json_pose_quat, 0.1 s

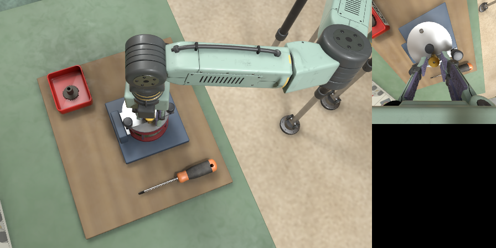R 822 101 931, 0 0 -100, -86 51 0, 30. Base. Camera 941 377 1752, -21 -25 -95, -88 48 7
{"arm": {"position": [0.822, 0.101, 0.931], "rotation": [0.002, -0.493, 0.870, 0.002], "gripper": 0.030}, "base": [0.000, 0.000, 0.000]}

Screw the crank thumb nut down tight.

{"arm": {"position": [0.823, 0.101, 0.931], "rotation": [0.003, -0.515, 0.857, -0.002], "gripper": 0.001}}
